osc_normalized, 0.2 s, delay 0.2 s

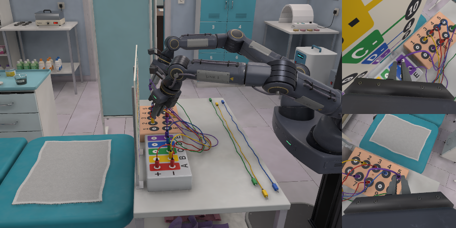R 737 -288 161, 45 19 -87, 48 -88 6, 11. L 732 81 183, 35 -33 -88, -74 -68 -4, 11. Base. Camera 765 1123 672, -8 -90 -43, -100 8 1

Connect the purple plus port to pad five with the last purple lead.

[-0.067, 0.006, -0.138, 0.017, -0.013, -0.002, 1.00, -0.058, -0.022, -0.164, -0.014, -0.005, 0.008, 1.00, 0.000, 0.000, 0.000]
